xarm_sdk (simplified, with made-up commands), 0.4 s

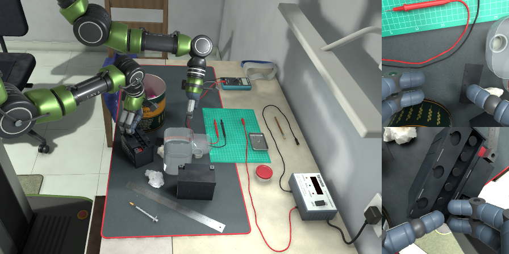R 405 103 84, -13 -32 -94, -34 -88 34, 4, tips 0 -10 128, 12 11 131, -12 11 130. L 609 195 103, -1 -2 -100, -15 -99 2, 46, tips 0 32 129, 12 -30 130, -12 -31 130. Base. Camera 555 -709 862, 5 74 -67, 100 0 7
right.set_servo_cartesian([405.3, 102.6, 84.3, 160.1, 0.1, -21.5])
right.set_gripper_position(26)
right.move_thumb(0.0, -10.0, 127.9)
right.move_index(11.5, 11.3, 130.5)
right.move_middle(-11.5, 10.6, 130.4)
left.set_servo_cartesian([609.3, 194.9, 103.0, 178.8, 0.3, -8.6])
left.set_gripper_position(307)
left.move_thumb(0.0, 32.0, 129.5)
left.move_index(11.5, -30.5, 130.3)
left.move_middle(-11.5, -30.9, 130.5)
base.move(0.0, 0.0, 0.0)

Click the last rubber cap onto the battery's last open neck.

right.set_servo_cartesian([405.4, 101.6, 84.7, 159.9, 0.2, -21.5])
right.set_gripper_position(64)
right.move_thumb(0.0, -15.6, 131.5)
right.move_index(11.5, 11.4, 130.5)
right.move_middle(-11.5, 10.8, 130.3)
left.set_servo_cartesian([607.5, 192.2, 106.7, 178.7, 0.3, -8.6])
left.set_gripper_position(303)
left.move_thumb(0.0, 30.5, 128.9)
left.move_index(11.5, -29.6, 130.3)
left.move_middle(-11.5, -30.1, 130.5)
base.move(0.1, 0.0, 0.0)
